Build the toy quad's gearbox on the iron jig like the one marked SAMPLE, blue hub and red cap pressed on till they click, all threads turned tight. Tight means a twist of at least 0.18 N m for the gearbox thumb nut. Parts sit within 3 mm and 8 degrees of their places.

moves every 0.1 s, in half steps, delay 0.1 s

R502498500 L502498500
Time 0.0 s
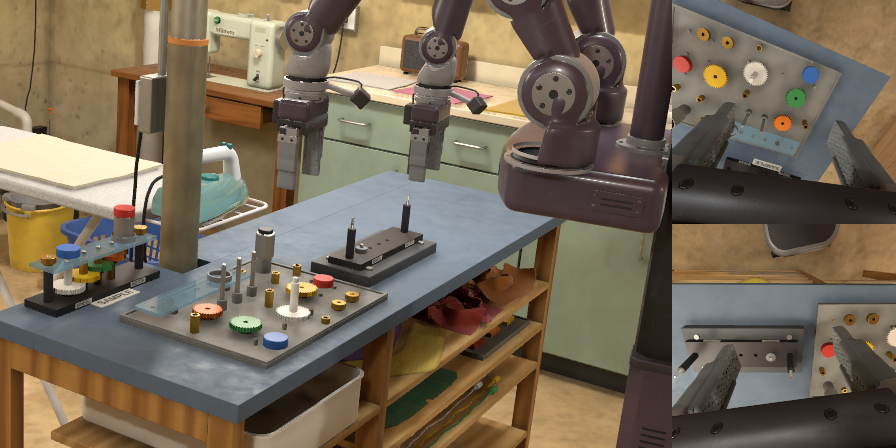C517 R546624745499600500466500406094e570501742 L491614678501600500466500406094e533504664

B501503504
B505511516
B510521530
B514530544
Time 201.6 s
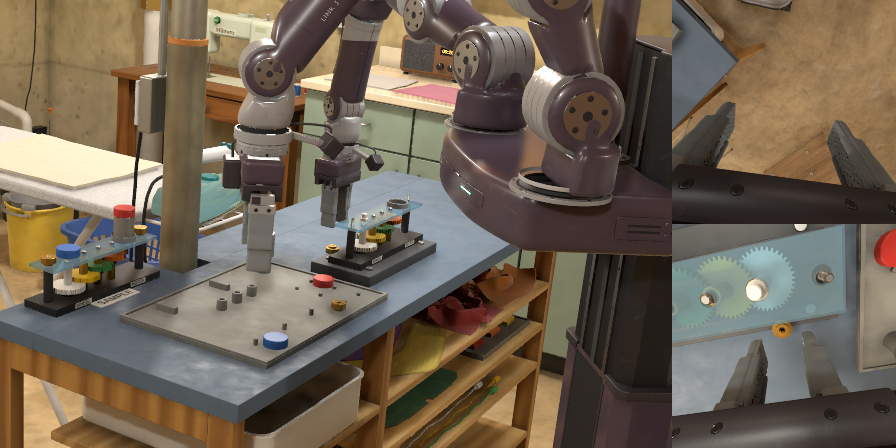C517 R508659776500600500449500414037e522537754 L480614582501600500513500401094e526505589

hold
hold
hold
R502498500
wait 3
R502512498
R502528500
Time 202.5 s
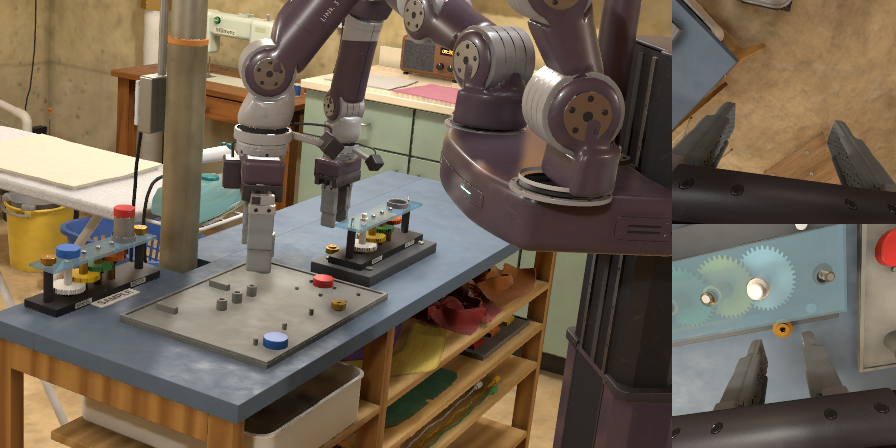C517 R508659776499600500449500414037e522537754 L480614582501600500513500401094e526505589

R502538500
R502540500
R504538498
R502530498
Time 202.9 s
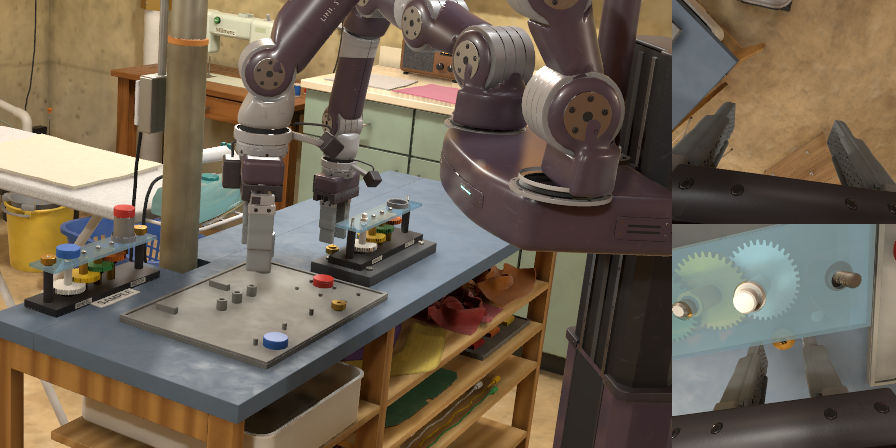C517 R508668776500600500449500414037e521544755 L480614582501600500513500401094e526505589

R502520498
R502514498
hold
hold
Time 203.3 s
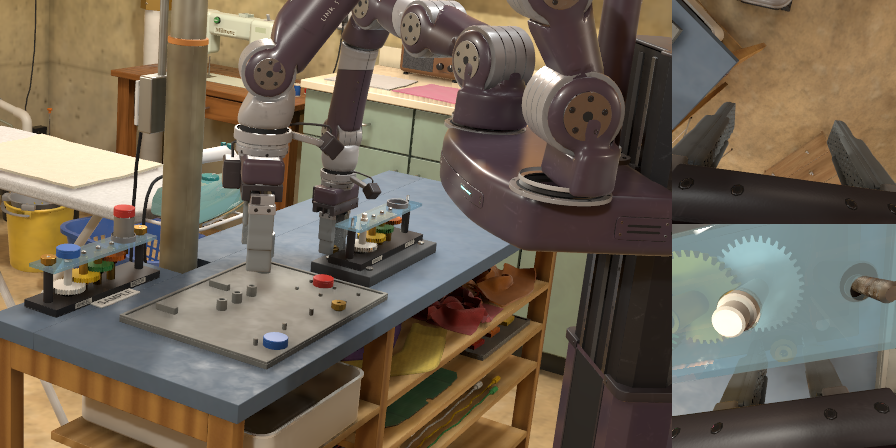C517 R508673776500600500449500414037e520550756 L480614582501600500513500401094e526505589

R502496498500500500463
R502498498
hold
hold
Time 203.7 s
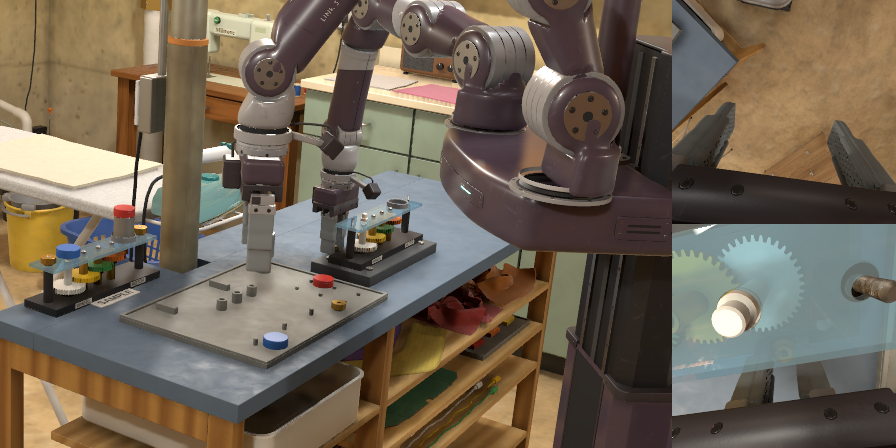C517 R508673776500600500449500414025e520550756 L480614582501600500513500401094e526505589

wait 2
R502476498
R502450498
R502424498
R502410498
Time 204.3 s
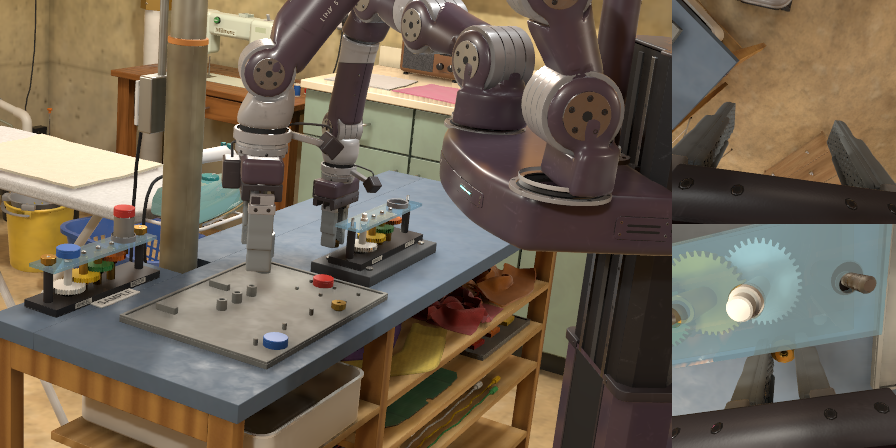C517 R508668776500600501449500414025e521545756 L480614582501600500513500401094e526505589

R500406496498494500500
R497412490498486498500
R486440471500476498500
R475472452500468500500
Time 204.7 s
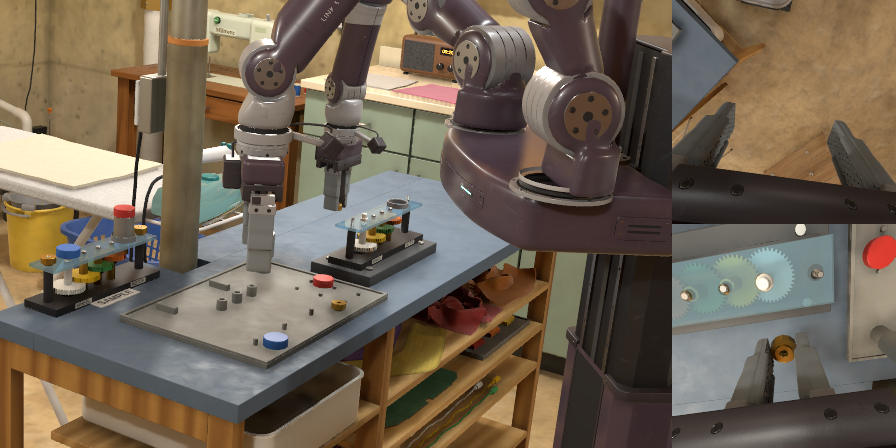C517 R507649775500600501453500412025e523528750 L480614582501600500513500401094e526505589

R468494444498464500500
R466506440498464500500
R466510440500464502500
R468510440500464502500
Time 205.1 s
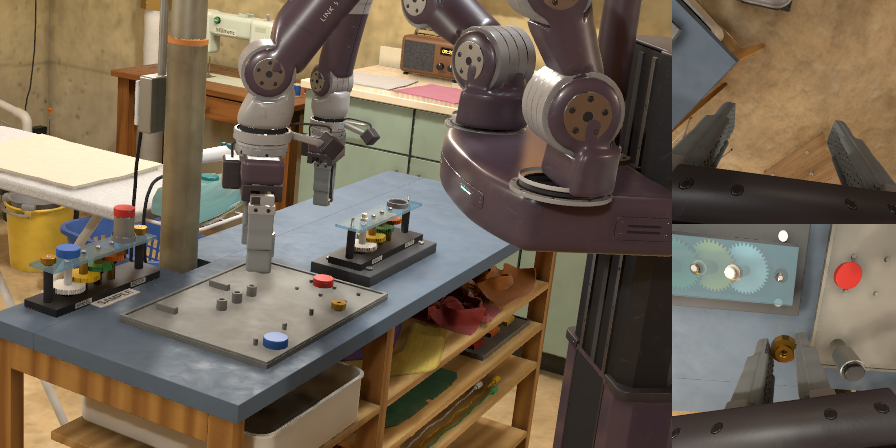C517 R500646764501600500478500403025e517524743 L480614582501600500513500401094e526505589

R468510440500464500500
R468510440498464500500
R468510440498466502500
R468510440500466502500
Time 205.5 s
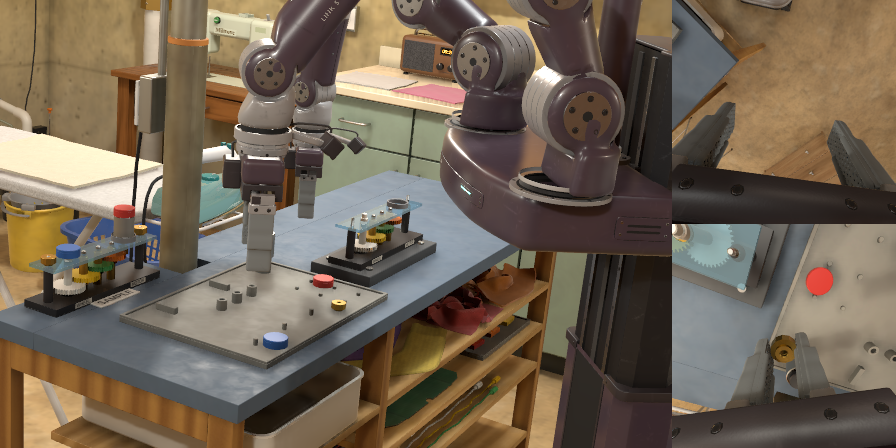C517 R493649751501600500506500400025e509525736 L480614582501600500513500401094e526505589

R468510440500464502500
R468510442500464502500
R468510442498464500500
R466512440498464500500
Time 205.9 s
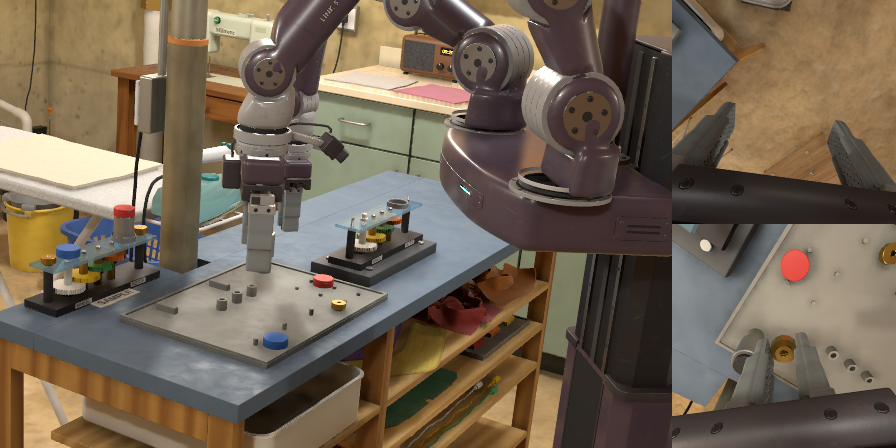C517 R485652737500600501532501405025e501527727 L480614582501600500513500401094e526505589

R466512440500466502500
R466510442500466502500
R468510442500464500500
R468510442498464500500
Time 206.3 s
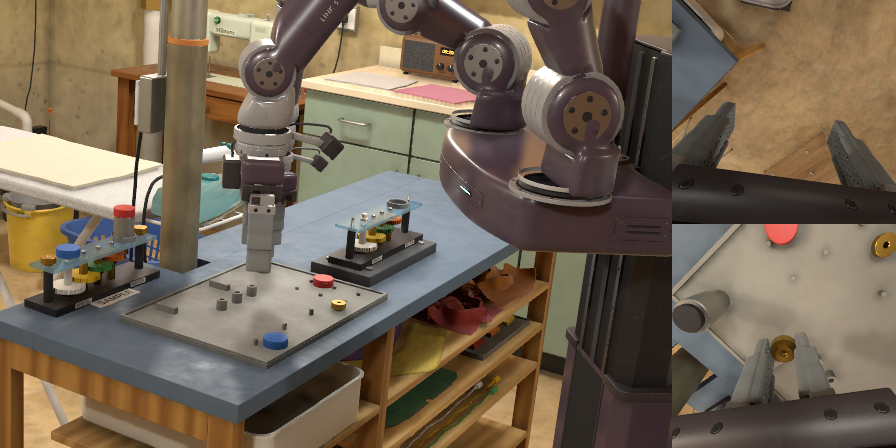C517 R477655724500600500557500418025e494530717 L480614582501600500513500401094e526505589

R468510440498464502500
R466510442500464502500
R468512442500466500500
R468512442498466502500
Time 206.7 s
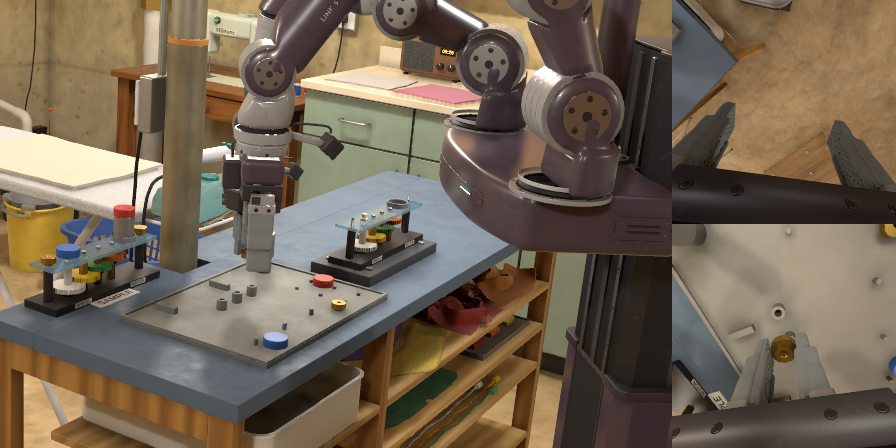C517 R469658711500600500578500437025e489534706 L480614582501600500513500401094e526505589

R468514442498464502500
R469518448500466502500
R480524467500476502500
R493528486498486502500
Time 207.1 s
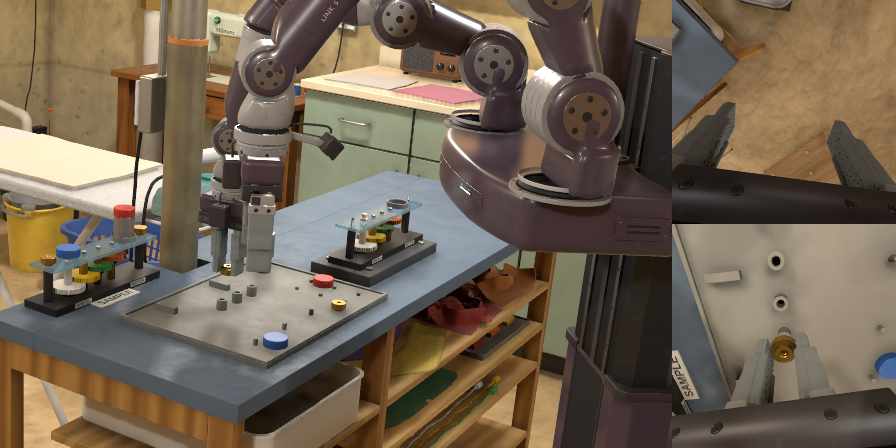C517 R462662699500600500592500460025e486539696 L480614582501600500513500401094e526505589

R500520496498494500500
R502506500500498500500
hold
hold
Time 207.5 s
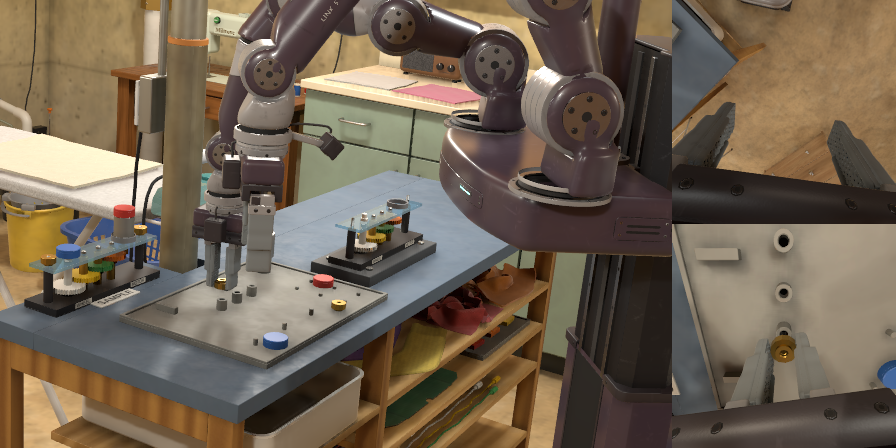C517 R460666697500600500594500466025e485544695 L480614582501600500513500401094e526505589

hold
R502500502
R504504504
R504508502
R504510500
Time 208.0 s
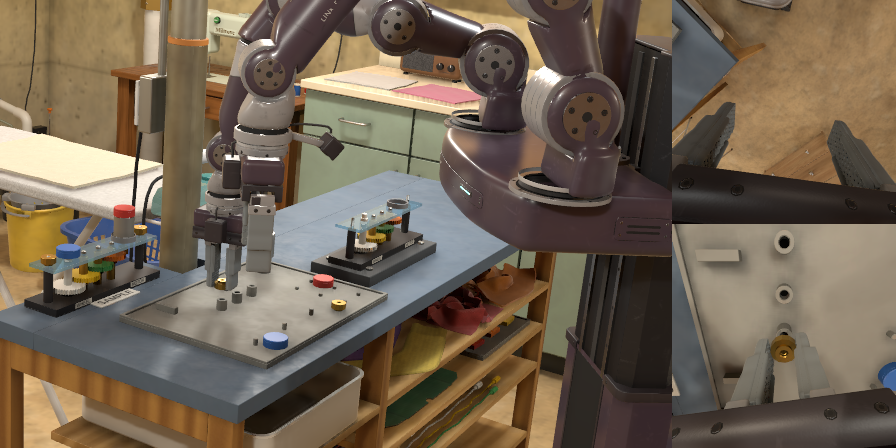C517 R460667697500600500594500466025e485544695 L480614582501600500513500401094e526505589

R502510500
R502508500
R502506500
R502506500
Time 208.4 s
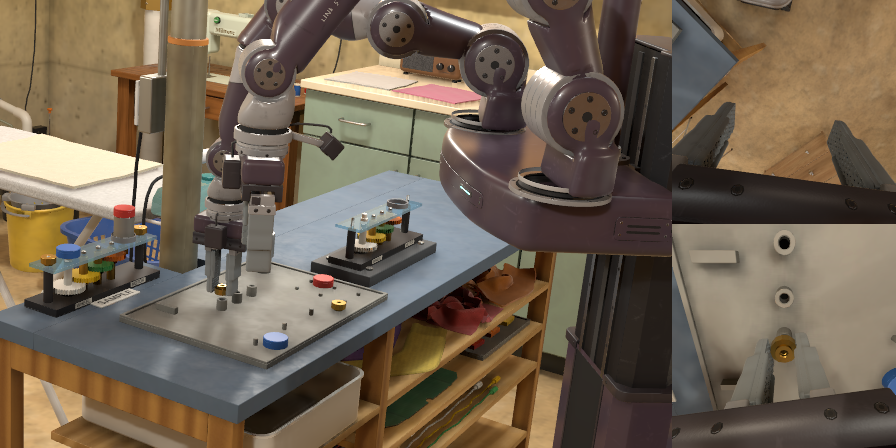C517 R461670697500600500594500466025e484547695 L480614582501600500513500401094e526505589

R502506500
R502504500
R504504500
R504504498
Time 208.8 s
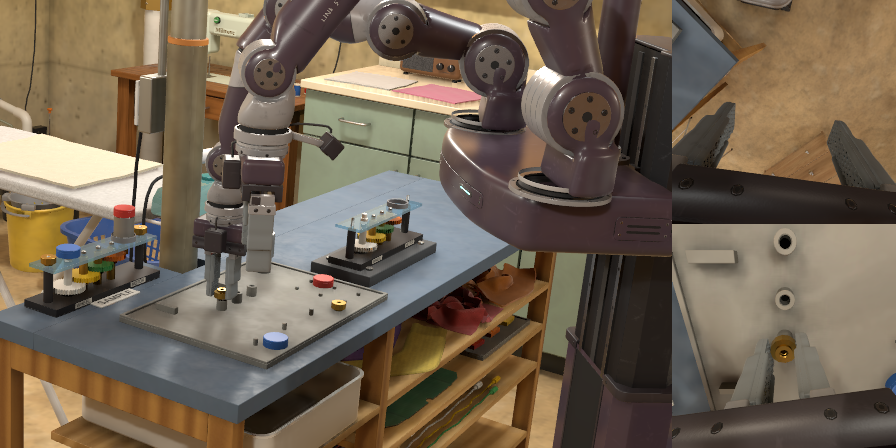C517 R460671697500600500594500466025e484548695 L480614582501600500513500401094e526505589

R502504498
R502504500
R502498500
hold
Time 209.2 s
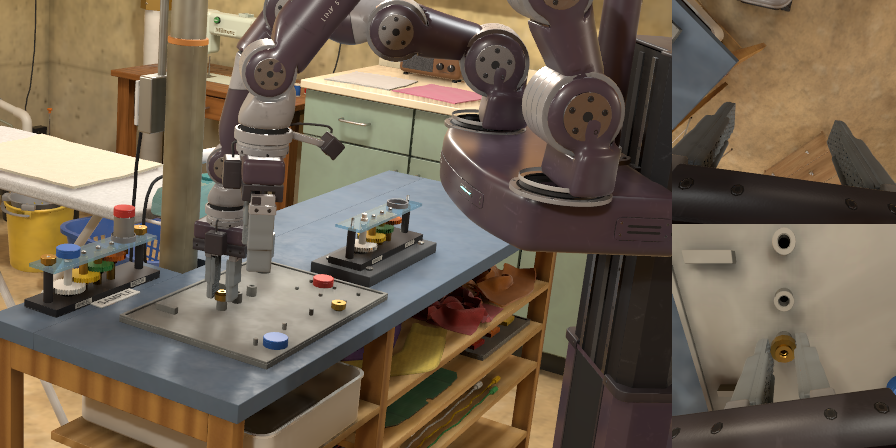C517 R461672697500600500594500466025e484549695 L480614582501600500513500401094e526505589

hold
hold
hold
hold
R504498500500500500513
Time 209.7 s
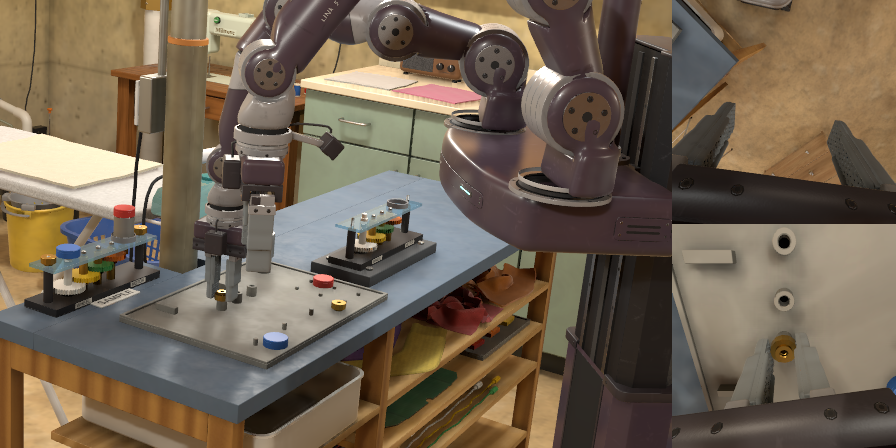C517 R461672697500600500594500466025e484549695 L480614582501600500513500401094e526505589

hold
hold
hold
R502496498494500500500
R502494498482502499500
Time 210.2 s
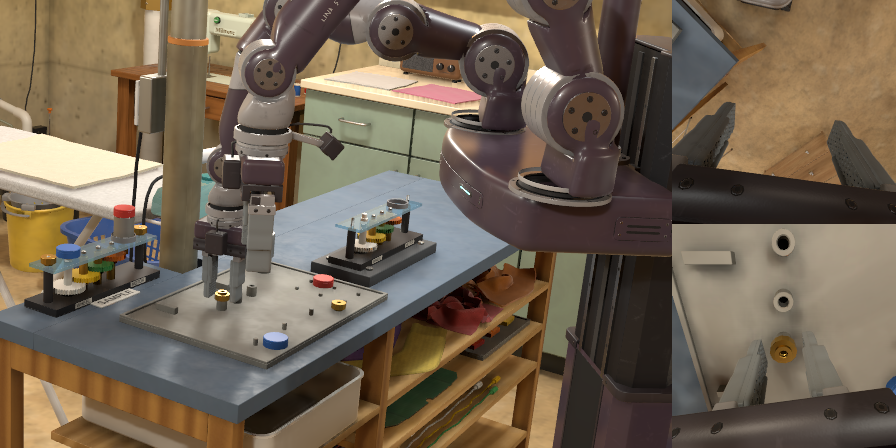C517 R461672697500600500594500466038e484549695 L480614582501600500513500401094e526505589

R502492498470502500500
R500492498464502502500
R498490498464502504500
R500492496463504508500
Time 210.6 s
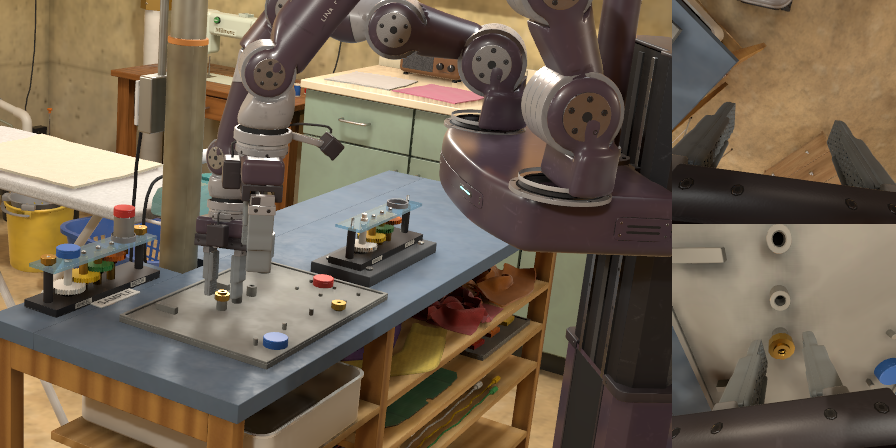C517 R461671697500598481594493466038e485549703 L480614582501600500513500401094e526505589

R500494496463504510500
R498494496465504514500
R498496496467504516500
R500498498469504520500
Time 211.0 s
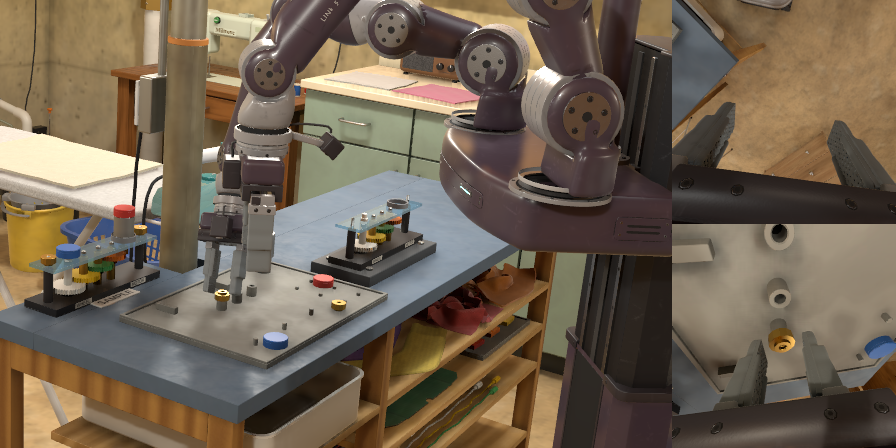C517 R461670696493590456594490466038e488553714 L480614582501600500513500401094e526505589

R502500498471502522500
R500500498472502524500
R500500496477502521500
R500498498487502511500
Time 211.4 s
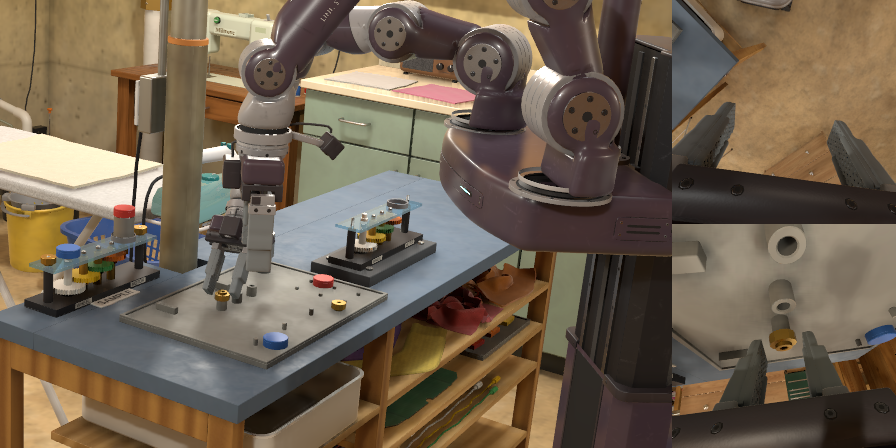C517 R460670696480576438594497466038e491560723 L480614582501600500513500401094e526505589

hold
hold
R504504500500498500500
R506510504
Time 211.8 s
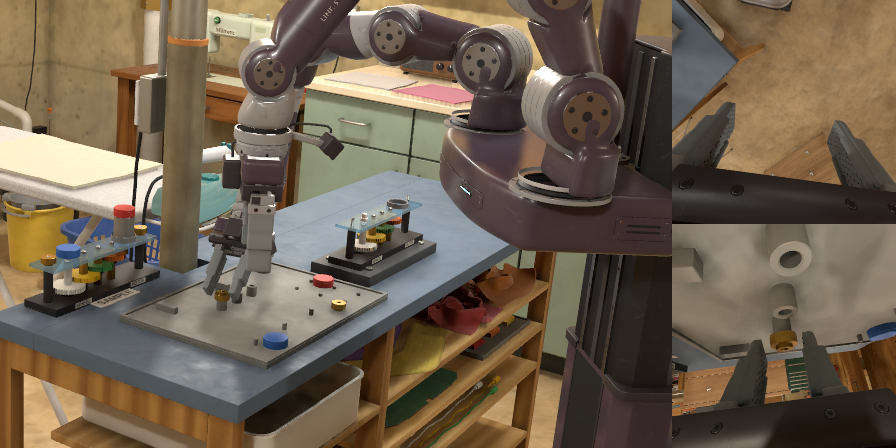C517 R460670696476571434594500465038e492563725 L480614582501600500513500401094e526505589

R508512507
R508510507
R504506504500500502500
hold
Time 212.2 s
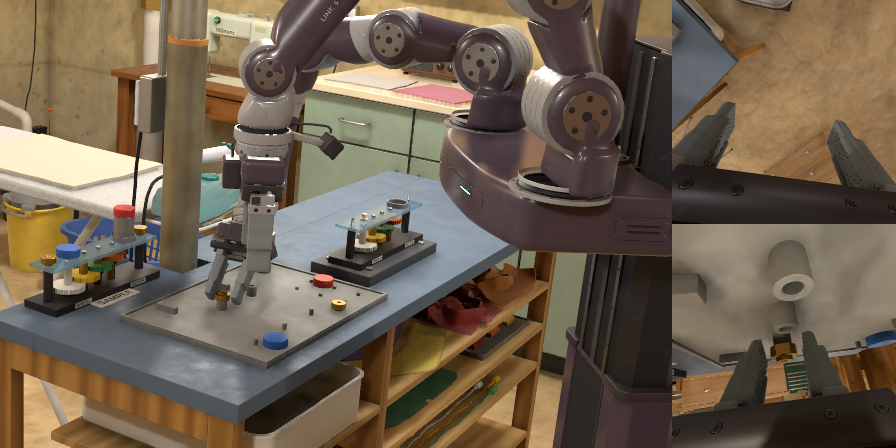C517 R461673697476571433594500466038e493566727 L480614582501600500513500401094e526505589

hold
hold
R502498498500500500463
hold
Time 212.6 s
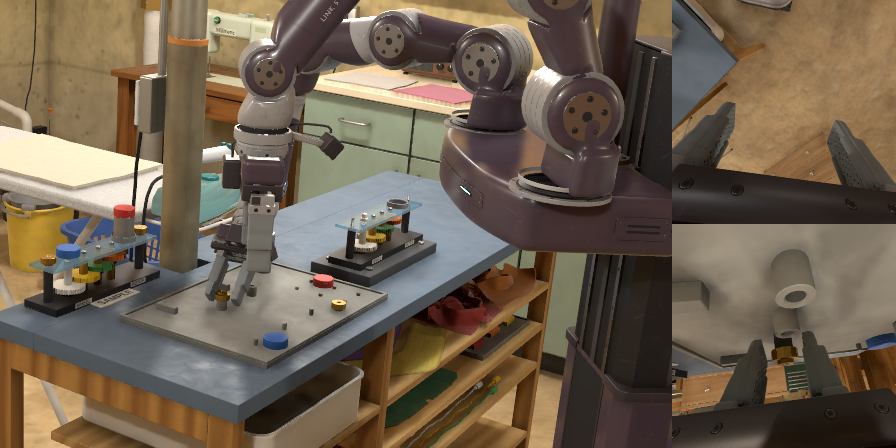C517 R461673698476570433594500466035e493566727 L480614582501600500513500401094e526505589

hold
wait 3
R502488498
R502480498502500498500
R504484498513498491500
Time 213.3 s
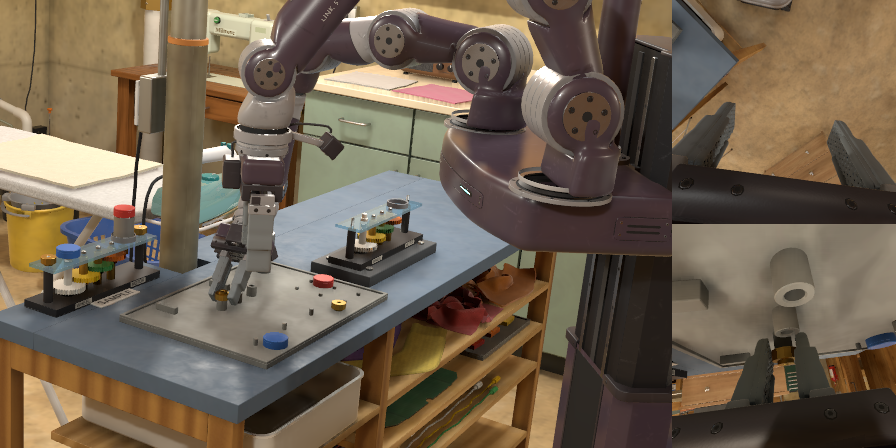C517 R461673697476570433594500466025e493566727 L480614582501600500513500401094e526505589

R506490498521494483500
R506490498525492480500
R508490499525494480500
R508492499527494482500
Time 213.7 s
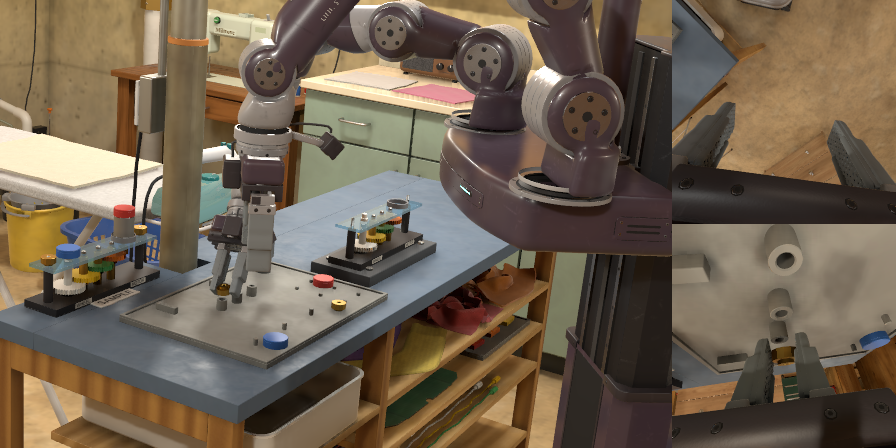C517 R462670697486581443595495469025e490558722 L480614582501600500513500401094e526505589

R510492497527492482500
R512492497529490482500
R512494497529490484500
R512494497529490484500
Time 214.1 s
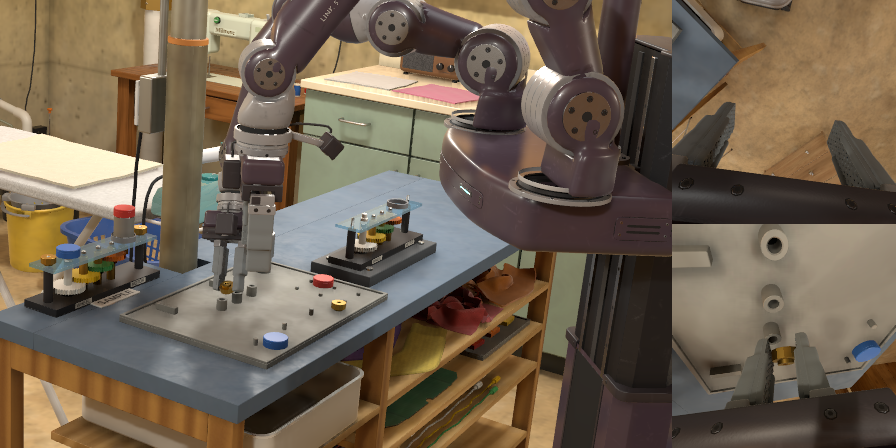C517 R463669697500592460595488472025e487551713 L480614582501600500513500401094e526505589

R512494497529490486500
R514496495531490488500
R514496497533490490500
R514498497533490490500
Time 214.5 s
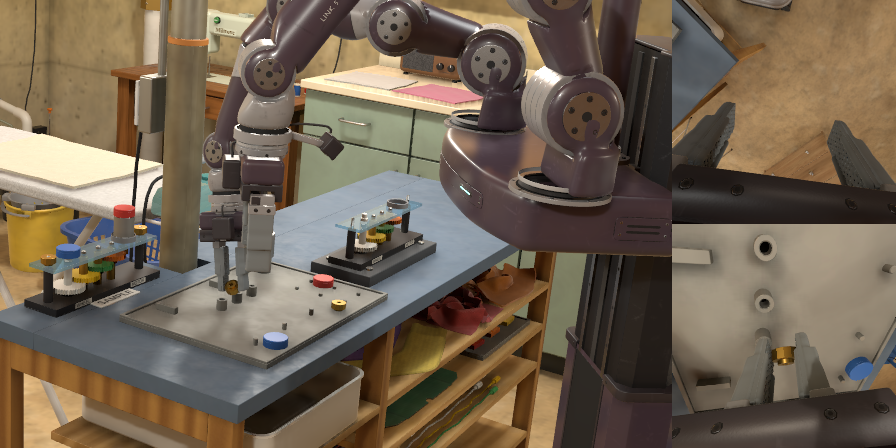C517 R466668696512597481596483476025e485548702 L480614582501600500513500401094e526505589

R512498497533490492500
R512500497532490494500
R514502497532490494500
R514502497532490496500
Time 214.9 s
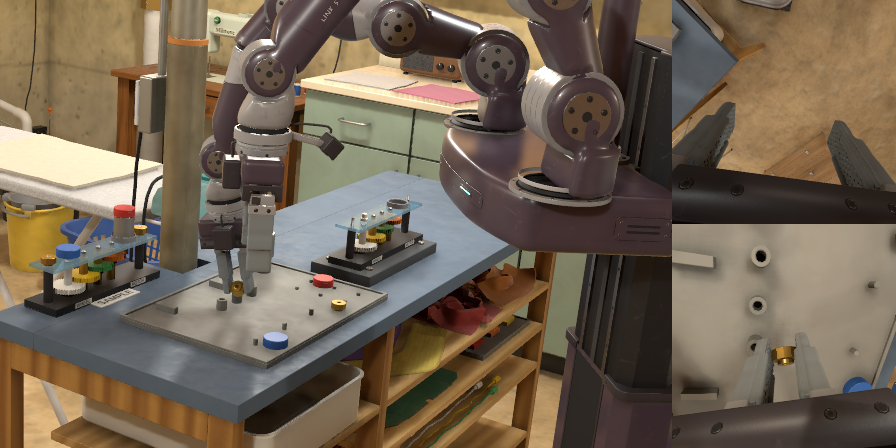C517 R468668696518598506596483479025e484547691 L480614582501600500513500401094e526505589

R512502497534490500500
R510502499534490500500
R510504499534490502500
R508506499534490504500
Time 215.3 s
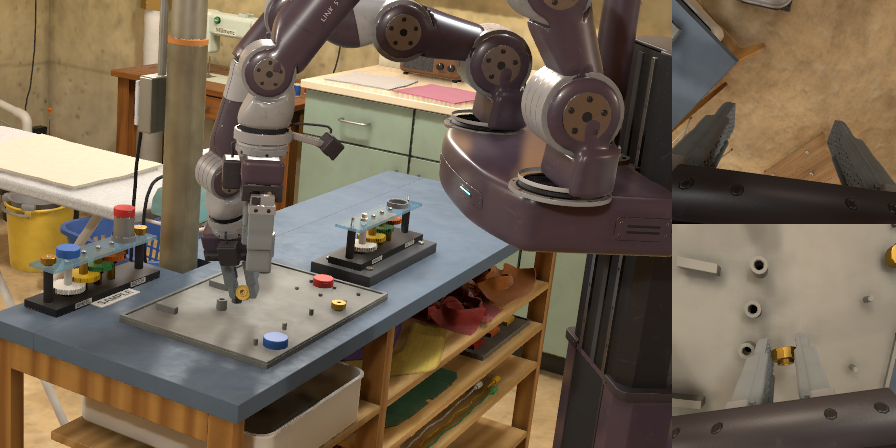C517 R471669695519593531597486482025e484550680 L480614582501600500513500401094e526505589

R508506499532492504500
R508506499532492504500
R506506498534492506500
R502506498534494508500
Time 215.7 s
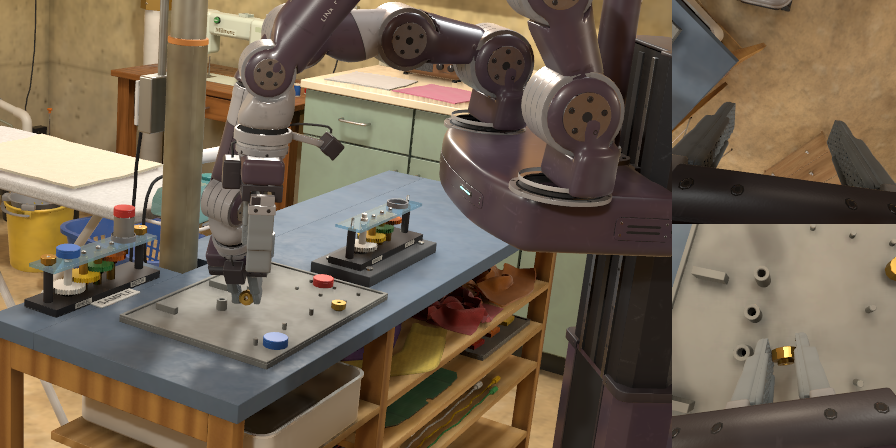C517 R472671694514583553599492486025e486557669 L480614582501600500513500401094e526505589

R502504500530494508500
R502502500518496505500
hold
R504500502502500500500
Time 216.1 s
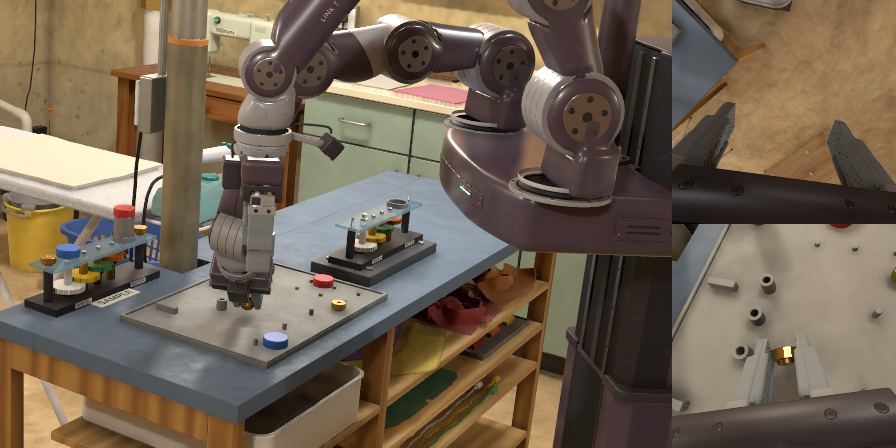C517 R472672694508571570599500489025e489565661 L480614582501600500513500401094e526505589

hold
R502498500
hold
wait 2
R502500502
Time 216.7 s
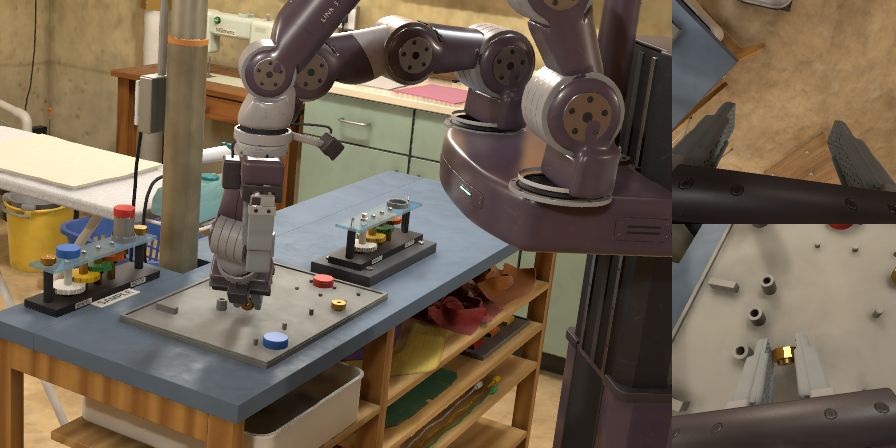C517 R472672694508571570599500489025e489566660 L480614582501600500513500401094e526505589

hold
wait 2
R502500502
R502502502
R502506500
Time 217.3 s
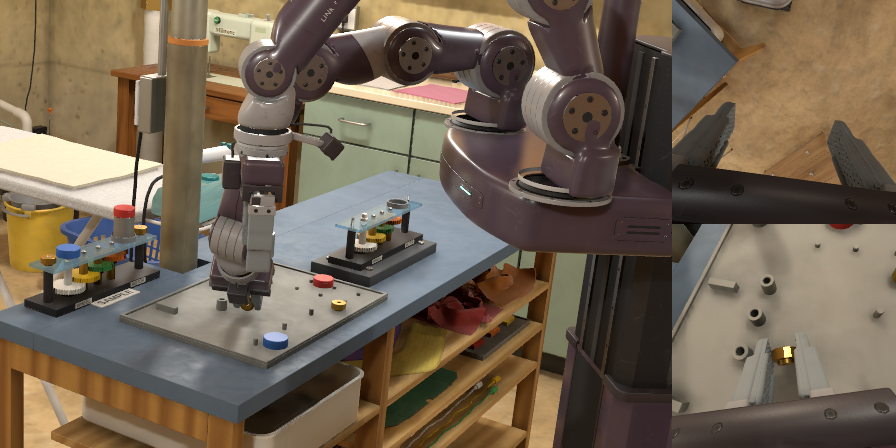C517 R472672694508571570599500489025e489566661 L480614582501600500513500401094e526505589

R500506500
R500504500
R502502500
R504502500
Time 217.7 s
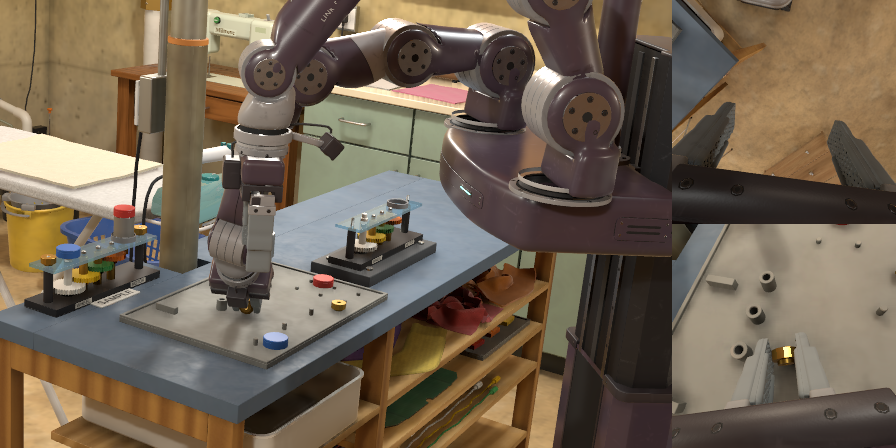C517 R472674694508571570599500489025e489568661 L480614582501600500513500401094e526505589

hold
R502500502
R502502502
R502502500
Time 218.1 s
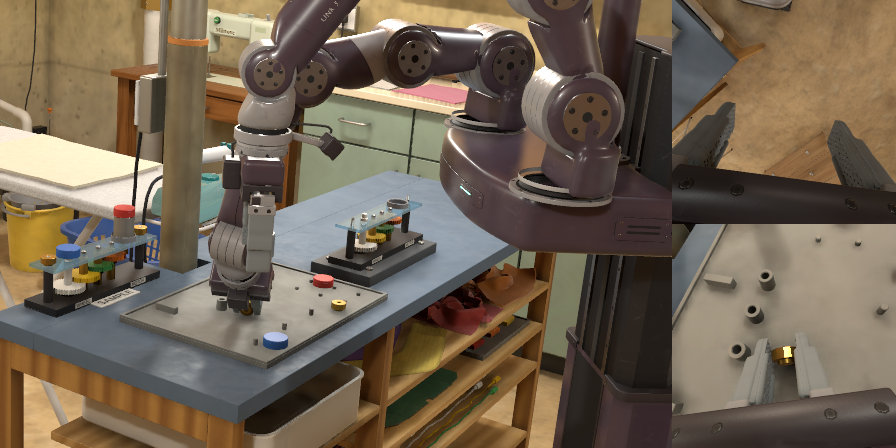C517 R472674694508571570599500489025e489568661 L480614582501600500513500401094e526505589

R502498500
hold
hold
hold
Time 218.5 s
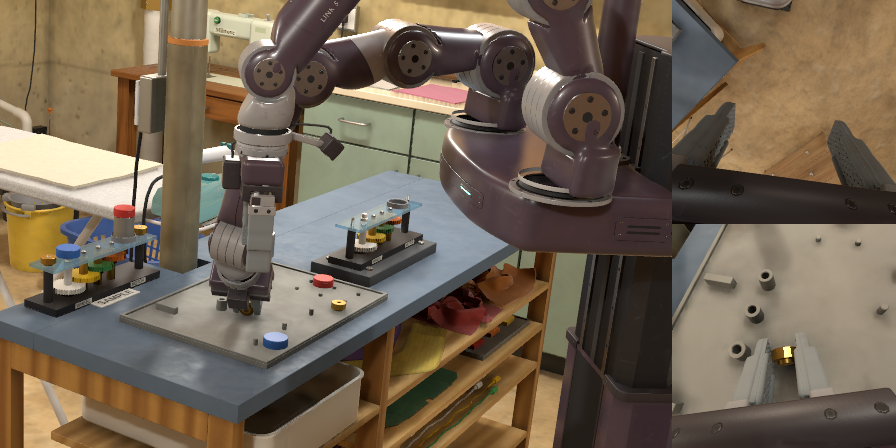C517 R472674694508571570599500489025e489568661 L480614582501600500513500401094e526505589

hold
hold
R502498502500500500518
hold
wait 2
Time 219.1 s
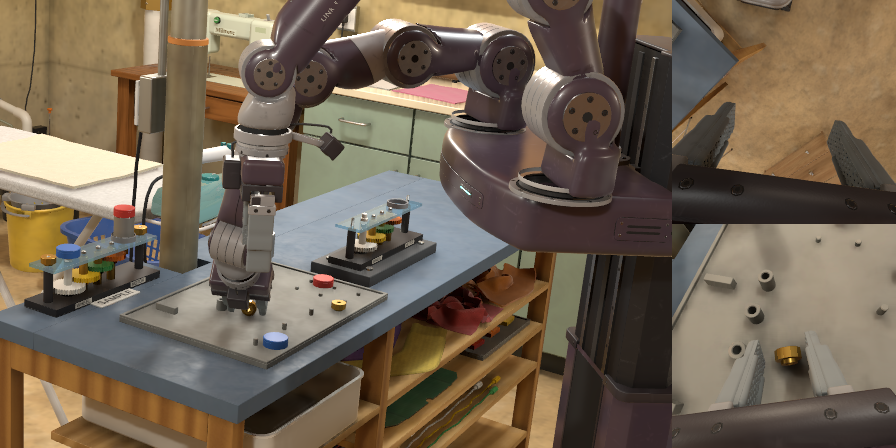C517 R472674694508571570599500489043e489568661 L480614582501600500513500401094e526505589

hold
hold
R502494500492500499500
R502488500476502498500
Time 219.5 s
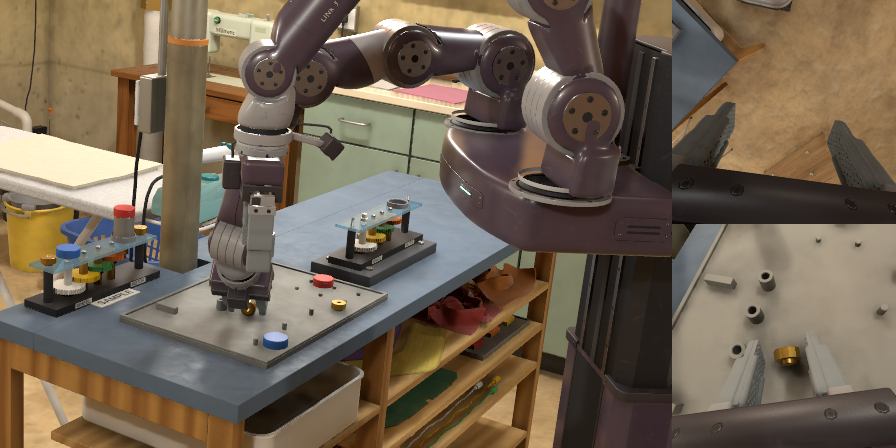C517 R472674694508571570599500489043e489568661 L480614582501600500513500401094e526505589

R502482500466502498500
R502482498464502496500
R502486498464504494500
R502488500464504492500
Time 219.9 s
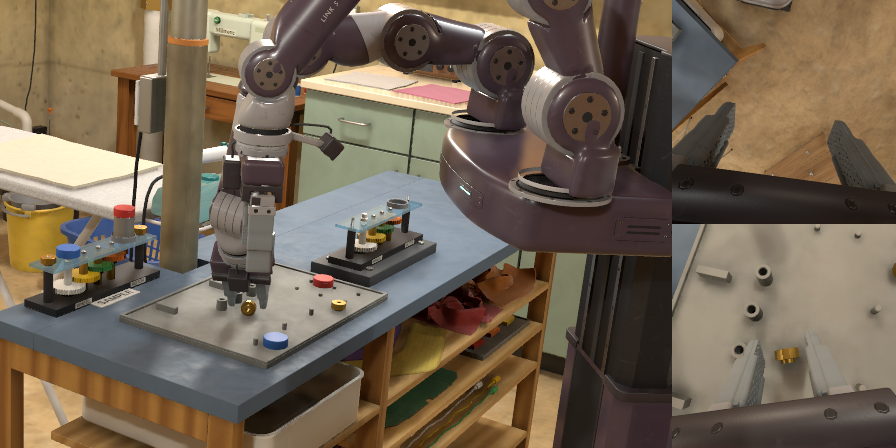C517 R472671694510584553599495488043e486557668 L480614582501600500513500401094e526505589

R502488498464504492500
R502488498464504494500
R502490498464504496500
R502492498464506496500
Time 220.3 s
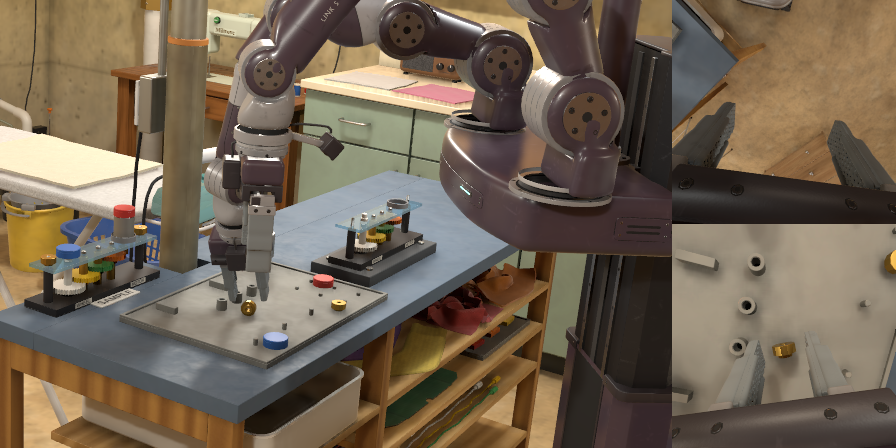C517 R473669694516594529598487488043e485549679 L480614582501600500513500401094e526505589

R502494498464506498500
R502496498462506500500
R502496496462506502500
R500496496464506506500
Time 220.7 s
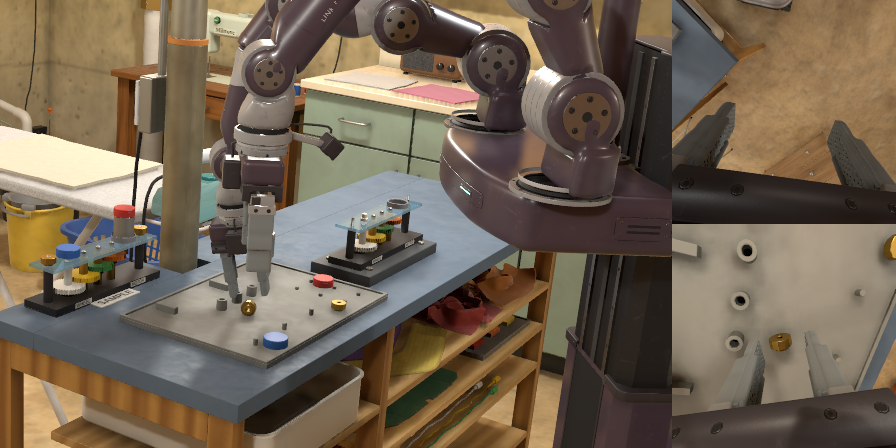C517 R473668693518598502598482488043e485545691 L480614582501600500513500401094e526505589

R500498496463506508500
R500500496463506510500
R500502496465506512500
R498502498465506514500
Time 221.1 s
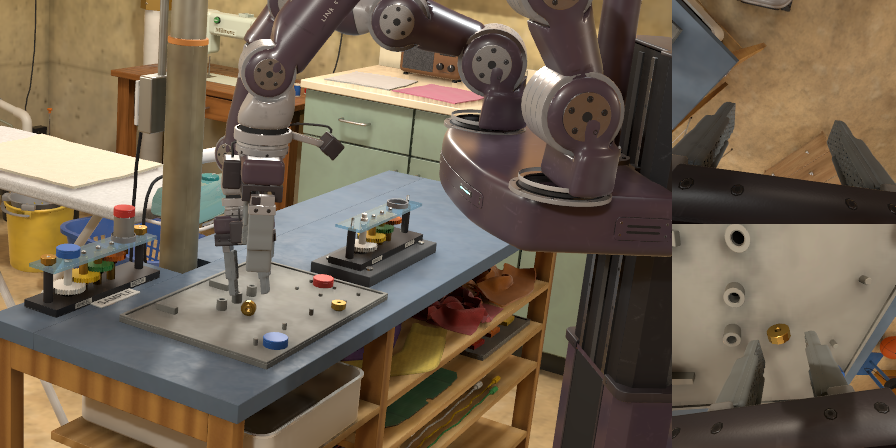C517 R473668693513596476598484489043e486546703 L480614582501600500513500401094e526505589

R500504498465506514500
R498506496465504516500
R498506496465502516500
R500508496467502516500
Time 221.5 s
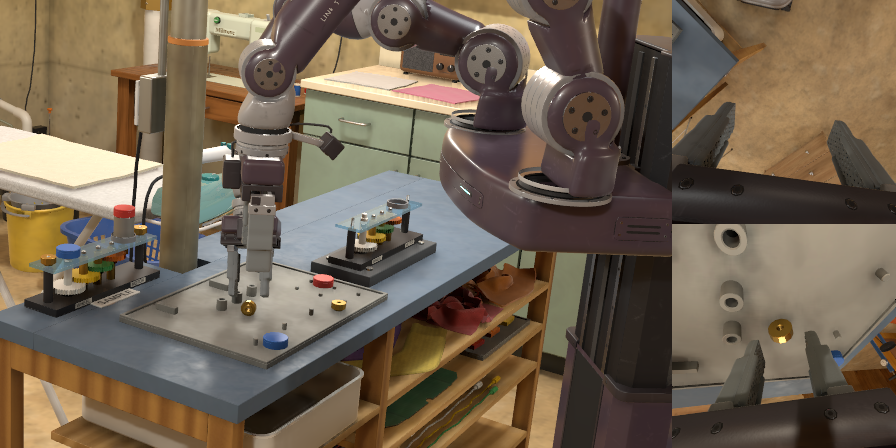C517 R472669693502588452599491489043e489552715 L480614582501600500513500401094e526505589

R500510498467504516500
R500512498465502514500
R502510498471500510500
hold
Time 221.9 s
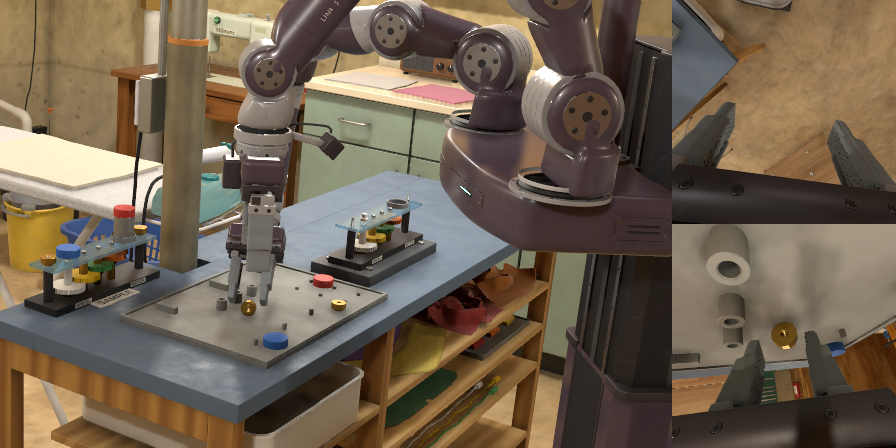C517 R472672693493573432599499489043e492563724 L480614582501600500513500401094e526505589

hold
hold
hold
hold
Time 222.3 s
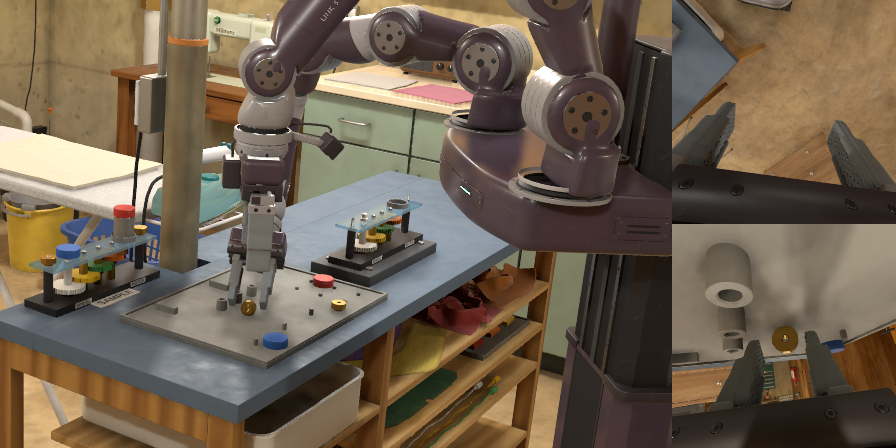C517 R472673692492568428599500489043e493566726 L480614582501600500513500401094e526505589

hold
R502498498
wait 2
R506502500498502500500
R508506503
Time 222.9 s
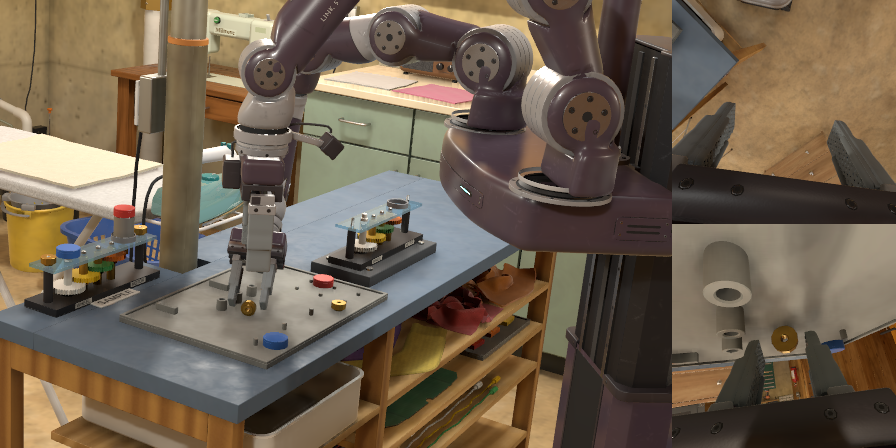C517 R472673692492568427599500488043e493566726 L480614582501600500513500401094e526505589

R506506500
R502504500
R500504500
hold
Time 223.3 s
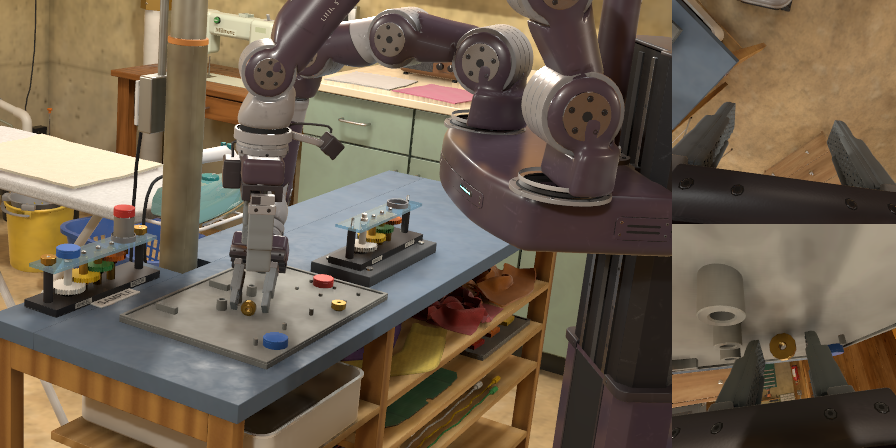C517 R473674693491568427599500488043e494568727 L480614582501600500513500401094e526505589

hold
R504498498502500500460
R504498498500500500460
R502498498500500500463
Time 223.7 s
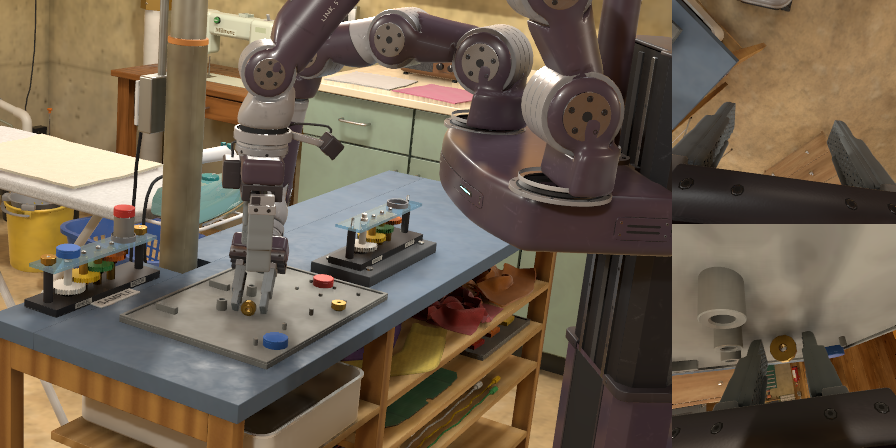C517 R473675693491568427599500488026e494568727 L480614582501600500513500401094e526505589

hold
hold
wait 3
R502490498
R502484498502500500500
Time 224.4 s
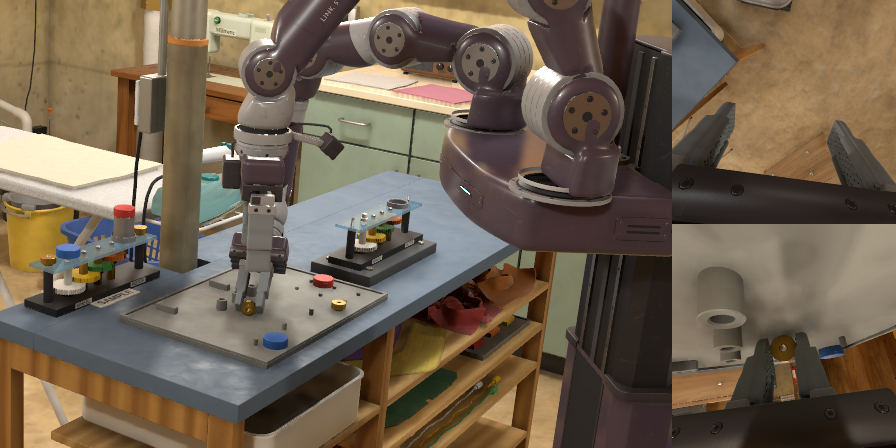C517 R473675693491568427599500488025e494569727 L480614582501600500513500401094e526505589

R502486500512500495500
R502490500525498488500
R502492498531498484500
R502492498533498484500
